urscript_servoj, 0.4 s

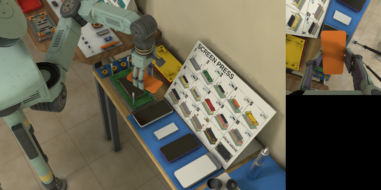R joints -52 106 64 120 63 103 -8, 583 -79 193, 1 0 -100, -92 -39 0, 64. Torso joints 530. Camera 154 -799 1099, 32 55 -77, 86 -51 -1
servoj([-0.9067, 1.8551, 1.1140, 2.0931, 1.0911, 1.7938, -0.1432])
rq_move(119)
set_torso([0.530])

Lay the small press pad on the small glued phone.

servoj([-1.1677, 1.8079, 1.1997, 2.1792, 1.1643, 1.7268, 0.3588])
rq_move(143)
